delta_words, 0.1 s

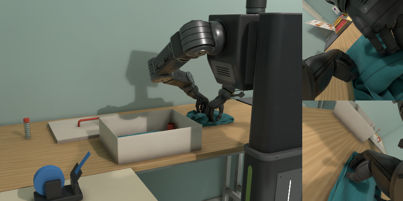R 306 469 1452, 0 100 0, -92 0 -39, 14, tips 12 26 104, 18 52 105, 3 52 105, -11 53 102, -23 55 92. L 258 468 1563, 0 100 0, -92 0 -40, 14, tips 12 -26 104, 18 -53 104, 3 -53 105, -11 -53 102, -24 -55 92. Base. Camera 492, 0 25 97, 100 0 0

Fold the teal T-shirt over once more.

R left 4 down 1 near 2 open 10t500494500i500505501m500504500r500504500l500503500 L left 3 down 1 near 2 open 11t500506500i500494500m500495500r500496500l501497500 B500500500
